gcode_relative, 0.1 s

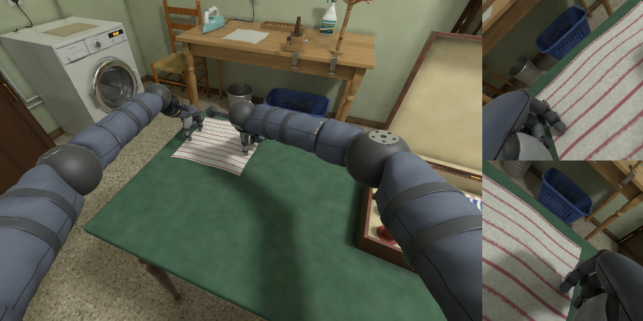R 704 -7 814, 0 0 -100, 94 -35 0, 30, tips 15 16 124, 16 78 125, 7 44 74, -10 40 66, -21 39 60. L 773 196 815, 1 -1 -100, -90 43 -1, 30, tips 15 -17 124, 15 -78 126, 6 -44 74, -10 -40 66, -21 -39 59. Base. Head 2 45. Camera 129 3 1320, 71 2 -71, 3 -100 0

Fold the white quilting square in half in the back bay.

T1 G91 G1 X0.0 Y0.0 Z0.0 A0.0 B0.0 C0.0 S28.3
T1 M100 (thumb) 0.0 2.0 0.0
T1 M100 (index) 0.2 -2.1 -0.2
T2 G91 G1 X0.0 Y0.0 Z0.0 A0.0 B0.0 C0.0 S28.1
T2 M100 (thumb) -0.6 -1.7 -0.2
T2 M100 (index) 0.2 2.1 0.0
